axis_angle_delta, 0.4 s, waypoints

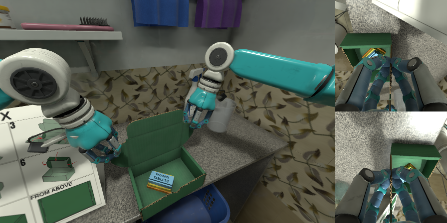R 482 -170 152, 0 27 -96, -88 45 13, 0, tips 0 -7 122, 7 0 122, 0 7 122, -8 0 122. L 414 73 149, 14 -23 -96, 49 86 -13, 1, tips 0 7 123, 7 0 122, 0 -8 123, -7 0 122. Base. Head -12 30. Camera 165 -19 401, 85 -18 -50, -21 -98 0

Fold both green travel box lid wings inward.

right position: -0.2 -0.1 0.0; rotation: 0.13 -0.01 -0.99 4.0; gripper: 0.0; thumb: 0.0 2.7 -2.3; index: -3.7 0.0 -3.8; middle: 0.0 -3.6 -3.7; ring: 3.6 0.0 -3.7
left position: 0.1 -0.1 0.0; rotation: -0.04 0.03 1.00 2.5; gripper: 0.0; thumb: 0.0 -2.7 -2.4; index: -3.6 0.0 -3.6; middle: 0.0 3.9 -3.9; ring: 3.6 0.0 -3.6
base: 0.0 0.0 0.0
